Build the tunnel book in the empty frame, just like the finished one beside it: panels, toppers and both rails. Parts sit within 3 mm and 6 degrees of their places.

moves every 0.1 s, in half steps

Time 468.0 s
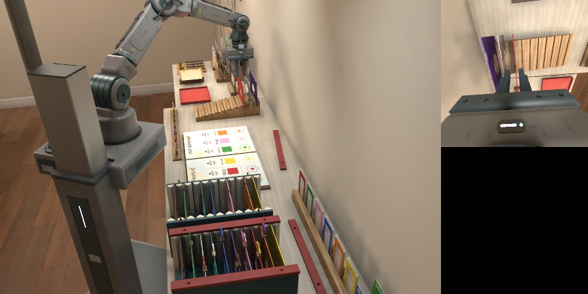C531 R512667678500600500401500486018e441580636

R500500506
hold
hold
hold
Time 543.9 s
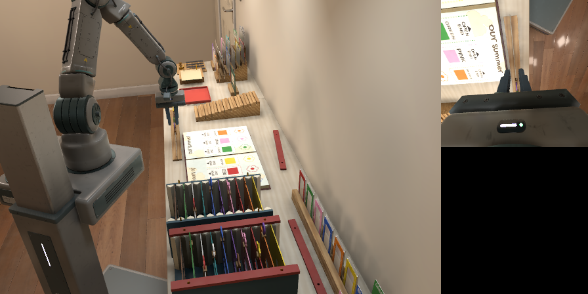C531 R442688608500600499401500487017e395557585

R497544510
R501520502
R502506499
hold
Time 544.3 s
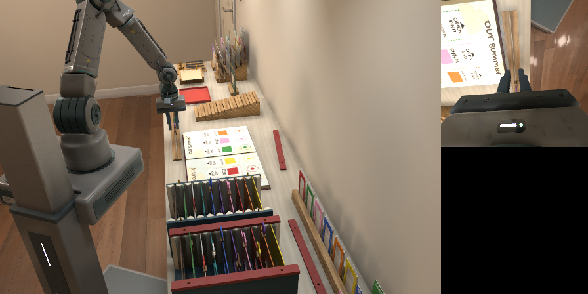C531 R442692608500600500401500487017e397561589

hold
hold
R498502513
R496504531
R493510558
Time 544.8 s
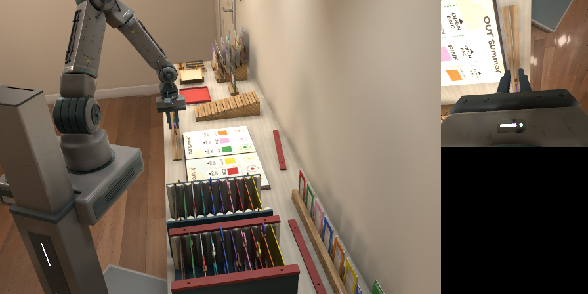C531 R442692612501600500401500487017e397562590

R490516574
R491526565501498502500
R495534544
R500534523
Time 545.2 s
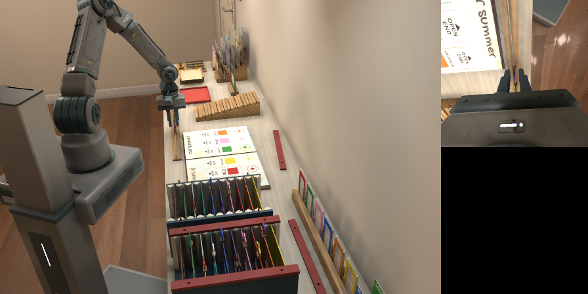C531 R440698625500600500401500486017e395569598

R499530509
R499518503
hold
hold
